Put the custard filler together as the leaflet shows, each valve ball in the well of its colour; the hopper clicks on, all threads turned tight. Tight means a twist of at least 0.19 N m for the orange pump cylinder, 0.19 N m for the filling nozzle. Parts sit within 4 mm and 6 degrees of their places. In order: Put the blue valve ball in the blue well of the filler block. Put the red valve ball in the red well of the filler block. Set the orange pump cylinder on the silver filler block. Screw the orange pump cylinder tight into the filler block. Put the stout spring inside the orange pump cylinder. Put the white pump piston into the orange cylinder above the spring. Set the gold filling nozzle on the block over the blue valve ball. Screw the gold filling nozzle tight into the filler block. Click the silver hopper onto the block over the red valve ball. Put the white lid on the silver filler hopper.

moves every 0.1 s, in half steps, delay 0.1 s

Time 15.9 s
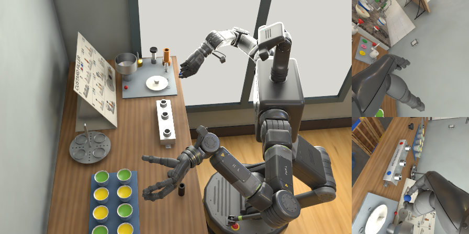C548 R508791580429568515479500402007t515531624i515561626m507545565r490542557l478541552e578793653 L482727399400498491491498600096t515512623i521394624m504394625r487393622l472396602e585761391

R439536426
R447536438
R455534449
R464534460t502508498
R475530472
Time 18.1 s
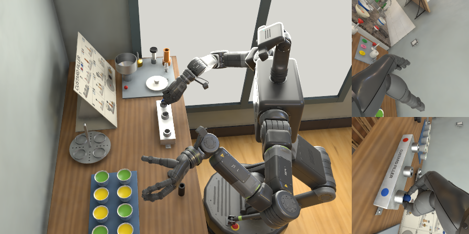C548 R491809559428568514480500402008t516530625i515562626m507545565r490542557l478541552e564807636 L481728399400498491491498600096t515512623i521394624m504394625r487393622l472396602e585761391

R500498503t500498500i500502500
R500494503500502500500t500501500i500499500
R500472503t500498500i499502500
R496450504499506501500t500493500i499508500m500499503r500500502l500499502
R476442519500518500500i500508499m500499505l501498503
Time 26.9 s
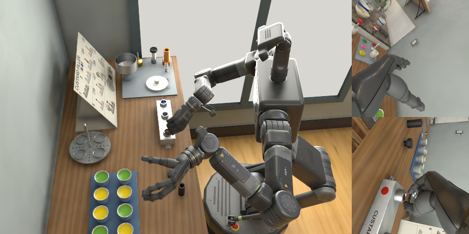C548 R496806514428568515480500402014t515527624i515569626m507544566r490542559l478540553e541808598 L481728399400498491491498600096t515512623i521394624m504394625r487393622l472396602e585761391

R501454537493516498500m499500506
R500468545490518498500m500500503r500499505l501500502
R499482541493516498500m500500502r500499503
R500494527496510498500m500500502r500500502
Rr500500501l500500502
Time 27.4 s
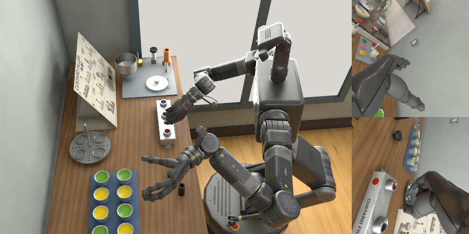C548 R496799521431570519469495405018t515524624i515570626m506543573r490540565l479540557e541806600 L481728399400498491491498600096t515512623i521394624m504394625r487393622l472396602e585761391

hold
R501498501
hold
Rt500499500i500501500l501500501
Rt500491502i501510502m499501512
Rt500479502i503523502m499510532
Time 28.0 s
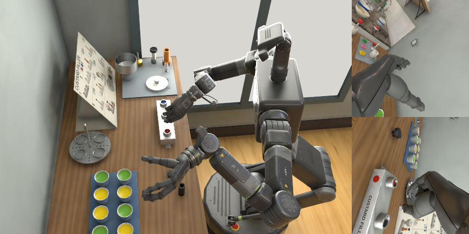C548 R496799523432570520468495406020t515522625i516573626m506543576r490540566l479539559e541807601 L481728399400498491491498600096t515512623i521394624m504394625r487393622l472396602e585761391

Rt500469499i506527500m498538547
Rt500472497i505525497m501560539
Ri506514496m501548519
Rm502531503
Ri502503499m501512499
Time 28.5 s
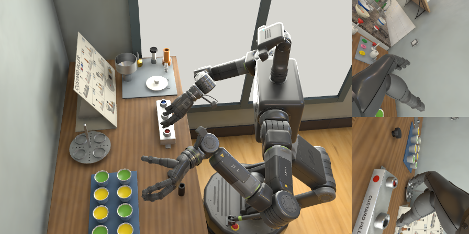C548 R496799523432570520468495406096t515488623i523605624m506600625r490540566l479539559e541807601 L481728399400498491491498600096t515512623i521394624m504394625r487393622l472396602e585761391

hold
Rm500502500
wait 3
R500484521497508500500t500506501i500495501m500498500
R501470543492518500500t500512501i500488501m500493500
R499464568487528498500t500516501i500484501m500488500
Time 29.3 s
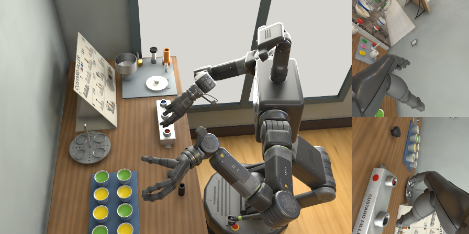C548 R496796526433571522463493407094t515493624i524600625m506604625r490540566l479539559e541806602 L481728399400498491491498600096t515512623i521394624m504394625r487393622l472396602e585761391

R498470582483534496500t500514500i500487500m500488500
R497476589483538496500t500513500i500487500m500488500
R497480589483538496500t500512500i500488500m500488500
R498482588483538496500t500507500i500494500m500488500
R498486585483538496500t500501500i500499500m500493500
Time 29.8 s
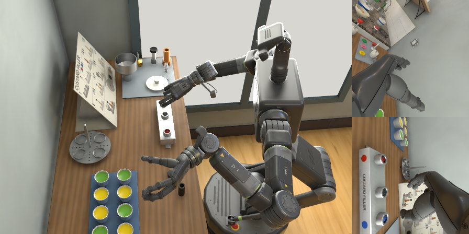C548 R495791547443577530437482425054t515513624i524580625m506585625r490540566l479539559e545807610 L481728399400498491491498600096t515512623i521394624m504394625r487393622l472396602e585761391

R497488581483538496500t500505500i500498500m500500499r500500499l500500499
R496488579482538498500t500501500m500498500r500499500l500499500
R497490578483538496500i500499500r501500500
R497490578483540496500t500505500i500497500m500494500r500500498l500500499
R497490578483540496500t500501500i500499500m500497500r500501500l500500501
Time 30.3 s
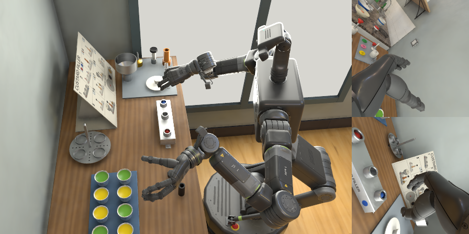C548 R495788567456583534416475452049t515515624i524579625m506580625r490540566l479539559e548808616 L481728399400498491491498600096t515512623i521394624m504394625r487393622l472396602e585761391

R499492576483538496500t500503500i500498500m500499500l500501500
R497492575483538496500t500498500i500501500r500500501l500500501
R497494575483538496500t500498500
R497494575483538496500e509492522
R497494575483538496500e513474545
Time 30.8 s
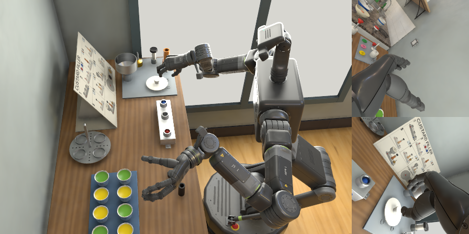C548 R494787585471590533405474486048t515516624i524578625m506579625r490540566l478539560e551808621 L481728399400498491491498600096t515512623i521394624m504394625r487393622l472396602e585761391

R496494576483538496500e516454566
R499496576483538496500e522448572
R497496578482538498500e523450565
R497494578482538498500e525456555
R499496579483538496500e527460548
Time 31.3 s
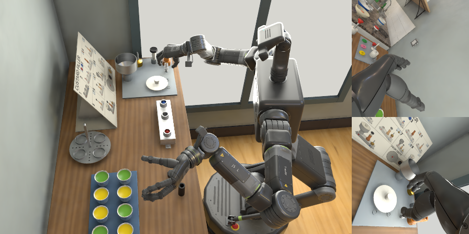C548 R493787603483595526405477521048t515515624i524578625m506579625r490540566l478539560e556797636 L481728399400498491491498600096t515512623i521394624m504394625r487393622l472396602e585761391

R500498581483538496500e527466543
R500500584483538496500e528472537
R498500585482538498500e525478531
R498500588482538498500e523482525
R497504589482538498500e523484522
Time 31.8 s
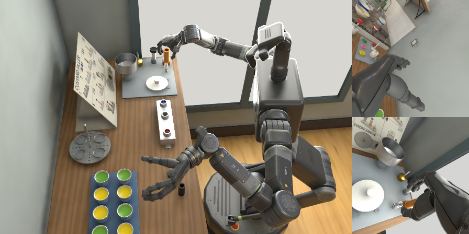C548 R493787623493599515417486554048t515515624i524578625m506579625r490540566l478539560e563790645 L481728399400498491491498600096t515512623i521394624m504394625r487393622l472396602e585761391

R498506591483538496500e527476527
R498508591483536496500e531466531
R500510584486532496500e530466530
R499514574487526498500
R500518554492520500500
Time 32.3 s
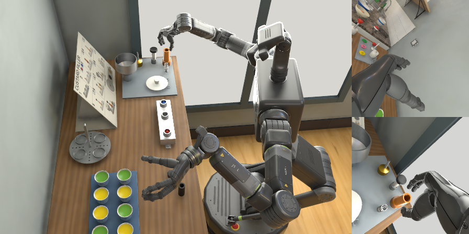C548 R492790643499600503435497576048t515515624i524578625m506579625r490540566l478539560e569784651 L481728399400498491491498600096t515512623i521394624m504394625r487393622l472396602e585761391

R501522537494514500500
R500514518497508500500
hold
hold
hold
hold
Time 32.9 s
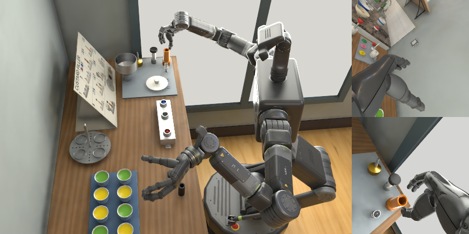C548 R492793648500600500441500581048t515515624i524578625m506579625r490540566l478539560e570785652 L481727399400498491491498600096t515512623i521394624m504394625r487393622l472396602e585761391

R503518500
R501534499
R503544500
R501540501t500503500i500497500m500497500
R501534501t500505500i500495500m500495500
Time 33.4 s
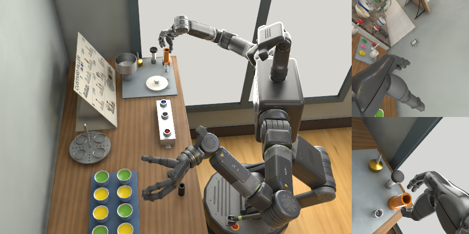C548 R492800648500600500441500581047t515516624i524578625m506578625r490540566l478539560e573788652 L481727399400498491491498600096t515512623i521394624m504394625r487393622l472396602e585761391

R501526499
R501514499t500504500i500495500m500495500
Rt500504500i500495500m500495500
R501500501m500495500
Rt500504500i500496500m500495500
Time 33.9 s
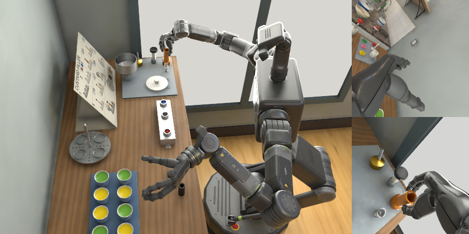C548 R492804648500600500441500581033t515522624i524570625m506570625r490540566l478539560e574790653 L481727399400498491491498600096t515512623i521394624m504394625r487393622l472396602e585761391

Rt500504500i500496500m500495500
Rt500504500i500496500m500495500
Rt500501500i500499500m500499500
Rt501509498i500497499m500497498r500500499l501500499
Rt501517495i499494498m500494497r500500497l501500497
Rt502522493i499491497m500490496
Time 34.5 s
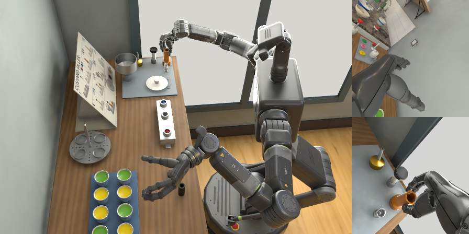C548 R492804648500600500441500581028t515524624i524567625m506567625r490540565l479539559e574790653 L481727399400498491491498600096t515512623i521394624m504394625r487393622l472396602e585761391

Ri499490497r500500497
Rt501520494i498489497m499489496r500500497l501500497
hold
R500486500500498500500r500500497
R500466500500494500500r500500497l500500498
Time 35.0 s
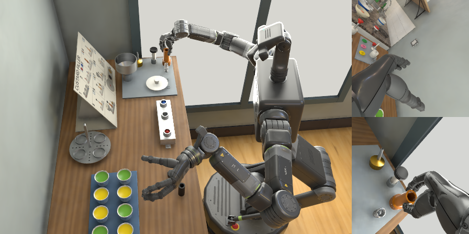C548 R492804648500600500441500581026t515526624i523567625m505567625r490540561l479539555e574789653 L481727399400498491491498600096t515512623i521394624m504394625r487393622l472396602e585761391

R502442496500488500500
R502424490500480500500
R501410480500470500500r500501498l500501498
R502404469500464500500e480456502
R501406453500460500500e486442505
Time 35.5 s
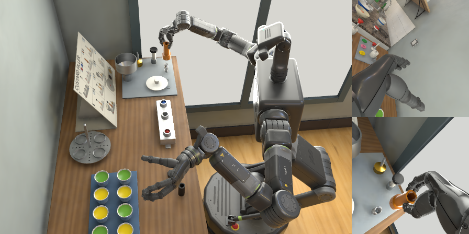C548 R492788645500600500428500570026t515526624i523567625m505567625r491540558l479540552e570782653 L481727399400498491491498600096t515512623i521394624m504394625r487393622l472396602e585761391

R502418442500460500500r499501499l500501499e490434507
R501432429499460501500e490438504
R500448422499460501500e489454499
R502460418500460500500r500502499l500501500e485462495
R500470414500458500500e481474490
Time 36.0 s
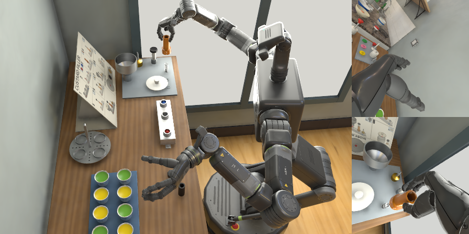C548 R492771629500600500409500542026t515526624i523567625m505567625r490541556l478541551e567769653 L481727399400498491491498600096t515512623i521394624m504394625r487393622l472396602e586761391

R500480414499458499500e473488484
R500488414497460500500e469498480
R500496414499460501500e471502480
R500498416499460501500
R500502416500460500500
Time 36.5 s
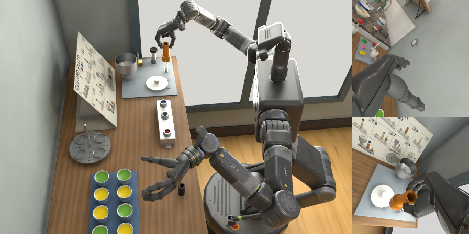C548 R492768609500600500401500511026t515526624i523567625m505567625r490543556l478542551e562767649 L481728399400498491491498600096t515512623i521394624m504394625r487393622l472396602e585761391

R502508415499460499500
R502512415500460500500
R500514416499460501500
R500516416499460501500
R500518416497460500500
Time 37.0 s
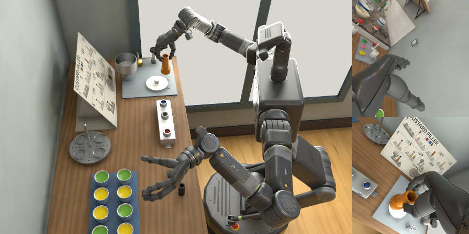C548 R492770586500600500404500473026t515526624i523567625m505567625r490543556l478542551e552770641 L481728399400498491491498600096t515512623i521394624m504394625r487393622l472396602e586761391

R500520414499460499500
R499524412500460500500t500519494
R501528411500460500500
R502530409499460501500
R502532409499460501500
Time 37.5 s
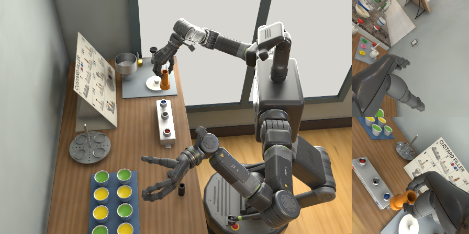C548 R492777564500600500418500442026t514526624i523567625m505567625r490543556l478542551e544775631 L481728399400498491491498600096t515512623i521394624m504394625r487393622l472396602e586761391

R502534415499464501500
R501532424500470500500
R501528435500476500500
R501524448499480501500e485508471 L503496503
R502522460499484501500
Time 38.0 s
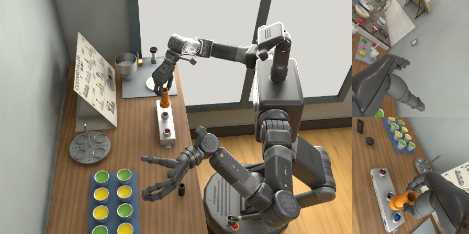C548 R492785544500600500437500423026t514526624i523567625m505567625r490543556l478542551e538779620 L481728399400498491491498600096t515512623i521394624m504394625r487393622l472396602e586761391

R503516476499490501500
hold
hold
hold
hold
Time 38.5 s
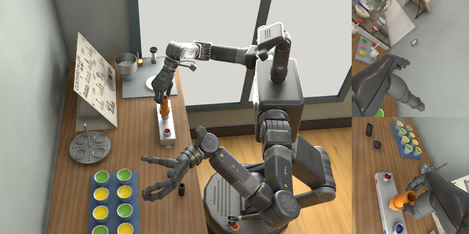C548 R492788540500600500442499419026t514526624i523567625m505567625r490543556l478542551e537780619 L481727399400498491491498600096t515512623i521394624m504394625r487393622l472396602e585761391

hold
R504506502
R507514502497500500500
R505520503
R503520503t502520494
R501524501
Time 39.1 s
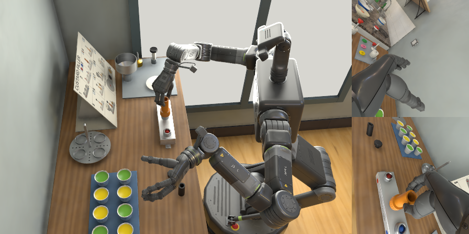C548 R492791540500600498442499419026t514526624i523567625m505567625r490543556l478542551e538783620 L481728399400498491491498600096t515512623i521394624m504394625r487393622l472396602e585761391

R503526500
R504520502
hold
hold
hold
R501502501500540500500
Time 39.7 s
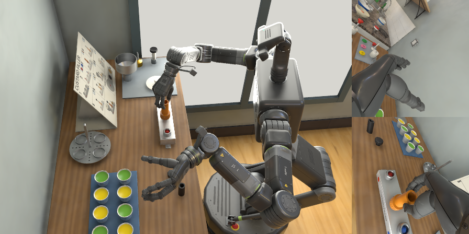C548 R492795540499600498442498419025t514526624i523567625m505566625r490543556l478542551e539785620 L481728399400498491491498600096t515512623i521394624m504394625r487393622l472396602e585761391

R501502501500582500500
R503502500500608500500
R501502501500612500500
R503500500500610500500t504520495e468470443
R503500500500612500500e463432444
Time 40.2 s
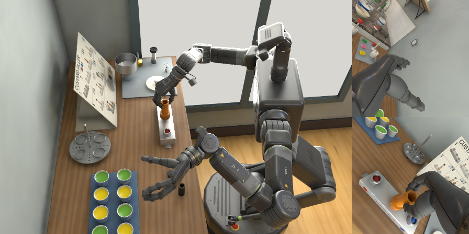C548 R492795539499600499403499476025t513526624i523567625m505567625r490543556l478542551e535781613 L481728399400498491491498600096t515512623i521394624m504394625r487393622l472396602e585761391

R503500500500610500500e465400443
R503500500501610499500e471386435
R503500500501612499500e480370424
R501500501503604500500t503515496i499492498m501492497e492370422
R503500503501572501500t501505499i500497499m500497499e500404443
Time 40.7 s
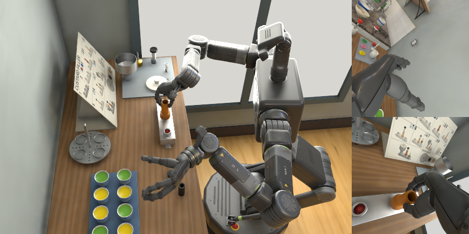C548 R492795539499600500423499563025t514526624i523567625m505567625r490543556l478542551e529754598 L481727399400498491491498600096t515512623i521394624m504394625r487393622l472396602e585761391

Rt500499500i500501500m500501500
Rt500499500i500501500e503476492
Rt500498500i499501500m500501500
Rt500498500i499502500m500502500e504478496
R503496500500492500500t500494500i500506500m500506500r500499501l500499501e507474502
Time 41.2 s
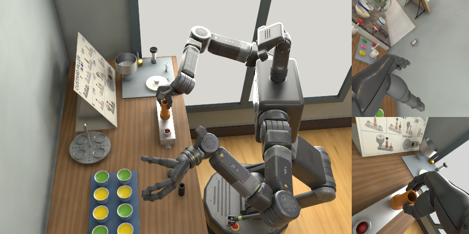C548 R492795539499600501438499579030t513524624i523569625m506569625r490543556l478542551e530746595 L481728399400498491491498600096t515512623i521394624m504394625r487393622l472396602e585761391

R501496501500454500500t501494500i500508500m500506500r500499502l500500503e521446529 Le500502500
R503498503500414500500i501505500r500498506l500499503e530450567
R504496504500390500500t501498500r500499504l501498506
R504496504499386499500m501501500r500497504
R503496503499384499500r500498504l500500503
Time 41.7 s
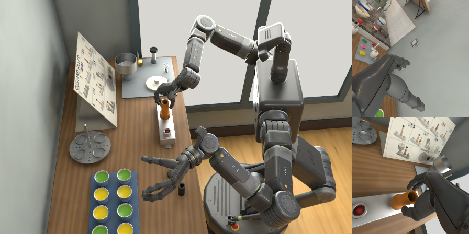C548 R493795539499600500406499533043t514518624i524576625m506575625r490541561l478540556e536739611 L481727399400498491491498600096t515512623i521394624m504394625r487393622l472396602e585761391

R500498503499384501500t501500500l500500502
R501498501499388501500
R501498504499394501500r500501501
R500496503499400501500r500501501l501500501
R500496503499404501500r500501501
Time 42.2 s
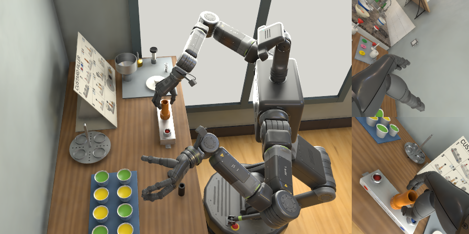C548 R493795540500600500418500443043t515518624i524576625m507576625r490539564l478539559e543750628 L481727399400498491491498600096t515512623i521394624m504394625r487393622l472396602e585761391

R500498503500406500500r500501501
R500498503500406500500e486534488
R501498501500404500500r500500501
R501498501500396500500e466530450
R501500501500388500500
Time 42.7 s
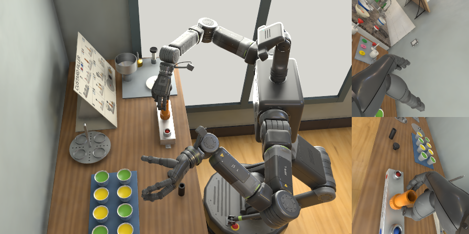C548 R492795540500600500484500401043t515518624i524576625m507576625r490540566l479540559e538759624 L481727399400498491491498600096t515512623i521394624m504394625r487393622l472396602e585761391

R500498500500384500500
R501498499499382501500t500501500i500499500m500499500e455504393
R503498500500382503500t500504500i500495500m500495500
R504498502501386501500e470478379
R504496502503418500500t500504500i500496500m500495500
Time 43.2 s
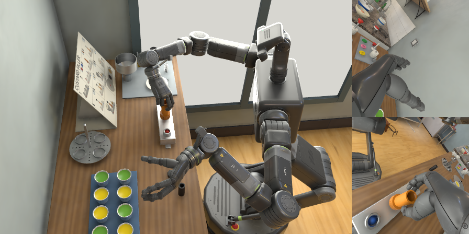C548 R492795539500600499573499432038t515520624i524573625m507573625r490540566l479540559e529760599 L481728399400498491491498600096t515512623i521394624m504394625r487393622l472396602e585761391

R504496502503460500500t500504500i500496500m500495500e495476453
Ri500496500m500495500
R501498504501498501500t500499500i500496500m500495500
Rt500498500i500496500m500495500
R501498501500504500500i500496500m500501500
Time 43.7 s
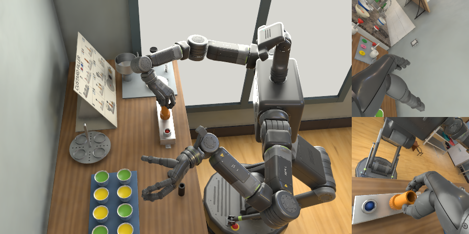C548 R492795539500600500589500454030t515522624i524568625m507567625r490540566l479540559e528757593 L481727399400498491491498600096t515512623i521394624m504394625r487393622l472396602e586761391

R501498501501538501500t501506500i499498500m500497499r500500499
R500500503501580501500t501515497i499495498m499494497r500500497l500500498
R501500504499608501500t502522494i498491497m499490496
R503498506499618501500m499490496r500500497l500500497
R504498504499618501500t503520495i498489497m500489496r500500497e544492609
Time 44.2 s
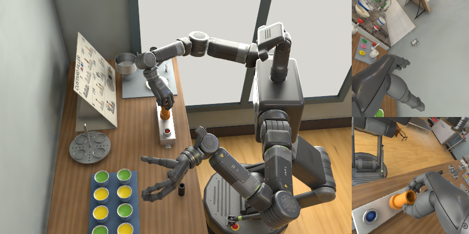C548 R492795539500600501554501416026t513525624i524567625m506566625r490540564l479540558e533759612 L481728399400498491491498600096t515512623i521394624m504394625r487393622l472396602e586761391

R503498503499618501500t504519495r500500497l501500498
R504496502497612500500r500500497l501501498e547460576
R504496502497604500500r500500497l501501498
R504498502497598500500
R504498502499594501500t505520495r500501497l500500498
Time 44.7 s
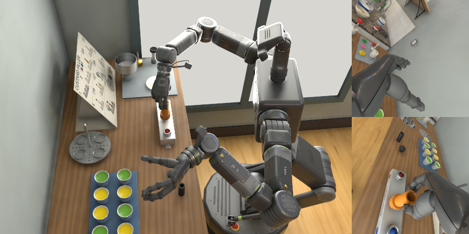C548 R492795540500600501464501407026t513525624i524566625m506566625r491540559l479540554e542750628 L481727399400498491491498600096t515512623i521394624m504394625r487393622l472396602e585761391

R504498502499592501500e515434492
R506496500500592500500e507426475
R506498500500594500500r499501499l500501498
R504498499500598500500e488442441
R504498499501606501500
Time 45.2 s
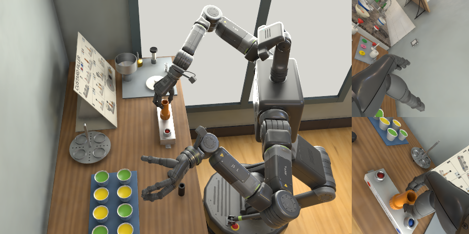C548 R492795540501600500412501452026t513525624i524567625m506566625r491541557l479541552e544737625 L481727399400498491491498600096t515512623i521394624m504394625r487393622l472396602e586761391

R504498499501614501500r500502499l500501499e474454405
R503498500501618501500
R503498500501618501500e473476389
R503498500501618501500
R503496500501602501500t503512497i499493498m500493498
